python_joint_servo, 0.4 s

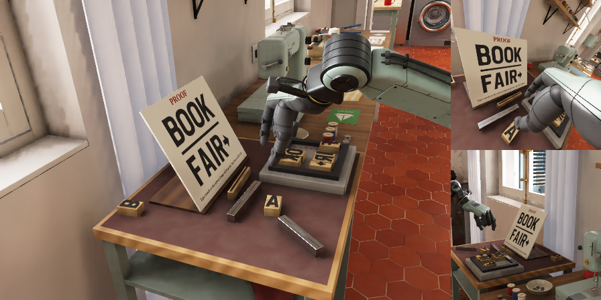R joints -14 -7 119 -41 -90 80, 516 -37 143, 30 -1 -95, 33 -94 11, 37, tips 20 18 148, 20 94 150, 8 53 89, -13 48 80. Torso joints 740. Base. Camera 452 657 484, 20 -88 -44, -98 -19 -6
arm.servo_j([-0.236, -0.118, 2.085, -0.720, -1.573, 1.402])
arm.gripper.move(0.037)
arm.move_thumb(0.020, 0.018, 0.148)
arm.move_index(0.020, 0.094, 0.150)
arm.move_middle(0.008, 0.053, 0.089)
arm.move_ring(-0.013, 0.048, 0.080)
torso.move(0.740)
base.move(0.000, 0.000, 0.000)

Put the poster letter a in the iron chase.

arm.servo_j([-0.301, -0.051, 1.826, -0.717, -1.690, 1.857])
